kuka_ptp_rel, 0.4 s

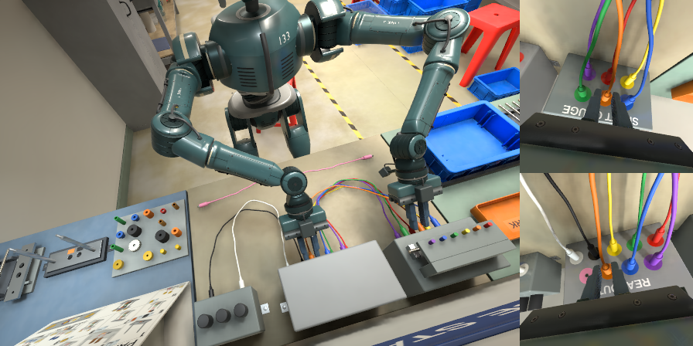R joints 97 14 -117 81 -127 55 -91, 636 -46 899, 68 0 -73, 0 100 0, 19. L joints 102 42 -125 92 -130 40 -104, 637 250 899, 69 0 -72, 0 100 1, 19. Torso joints 367. Base. Camera 781 -130 1538, -57 3 -82, 25 96 -14

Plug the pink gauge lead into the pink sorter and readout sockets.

R: PTP_REL {A1 5.76, A2 4.33, A3 1.50, A4 15.96, A5 0.84, A6 14.92, A7 13.68}
L: PTP_REL {A1 5.20, A2 5.18, A3 2.01, A4 16.32, A5 -3.69, A6 17.97, A7 13.68}
